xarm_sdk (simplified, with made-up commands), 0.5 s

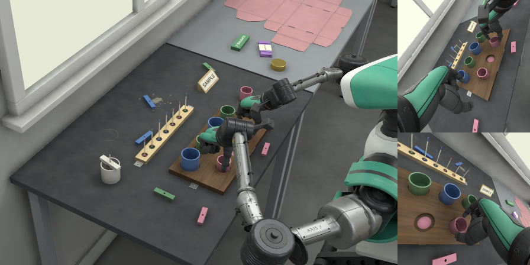R 521 -143 56, 1 0 -100, 94 -34 1, 28, tips 15 16 124, 15 74 126, 6 45 63, -10 43 56, -22 41 51. L 502 122 137, 0 0 -100, -76 65 0, 37, tips 15 -11 124, 15 -82 126, 6 -44 74, -10 -40 66, -22 -39 60. Base. Camera 88 1191 1191, 31 -70 -65, -89 -46 7
right.set_servo_cartesian([520.6, -142.8, 56.3, 179.6, -0.3, 69.9])
right.set_gripper_position(252)
right.move_thumb(14.5, 15.9, 124.3)
right.move_index(14.5, 73.9, 125.6)
right.move_middle(6.3, 44.9, 62.9)
right.move_ring(-10.4, 42.9, 56.0)
right.move_little(-21.7, 41.3, 51.2)
left.set_servo_cartesian([501.6, 122.0, 136.7, -179.9, 0.0, -130.2])
left.set_gripper_position(325)
left.move_thumb(14.8, -11.3, 124.2)
left.move_index(14.7, -82.2, 125.6)
left.move_middle(6.3, -44.0, 74.5)
left.move_ring(-10.2, -40.4, 66.0)
left.move_little(-21.8, -38.9, 59.8)
base.move(0.0, 0.0, 0.0)

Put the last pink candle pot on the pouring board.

right.set_servo_cartesian([555.6, -224.8, 89.3, 179.4, -0.3, 73.9])
right.set_gripper_position(347)
right.move_thumb(14.5, 9.8, 124.3)
right.move_index(14.5, 83.9, 125.6)
right.move_middle(6.3, 43.6, 73.7)
right.move_ring(-10.3, 40.2, 64.4)
right.move_little(-20.9, 39.4, 58.6)
left.set_servo_cartesian([501.6, 122.0, 136.8, -179.8, 0.0, -130.2])
left.set_gripper_position(321)
left.move_thumb(14.8, -11.4, 124.2)
left.move_index(14.7, -82.4, 125.6)
left.move_middle(6.3, -44.0, 74.6)
left.move_ring(-10.2, -40.4, 65.9)
left.move_little(-21.5, -38.8, 59.8)
base.move(0.1, -0.1, 0.0)
